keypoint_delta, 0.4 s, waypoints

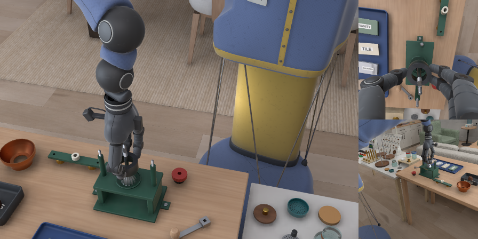R -134 775 709, 0 100 1, 25 0 97, 49, tips 0 -36 176, 15 35 178, -15 35 178. Camera 925, 0 67 74, 100 0 0

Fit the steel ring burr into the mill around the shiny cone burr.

R500523500505499514497499486t500520494i500482496m500482496
